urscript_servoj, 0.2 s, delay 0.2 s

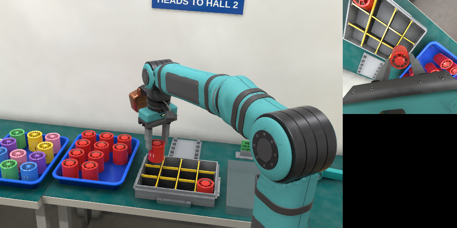R joints -16 -5 107 0 77 -11, 585 147 136, 1 1 -100, -44 90 0, 49. Camera -534 341 806, 87 -18 -45, -18 -98 4
servoj([-0.2707, -0.0849, 1.8737, 0.0063, 1.3399, -0.1910])
rq_move(142)

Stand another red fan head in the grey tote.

servoj([-0.0624, -0.2036, 1.9881, 0.0010, 1.3482, -0.3986])
rq_move(155)
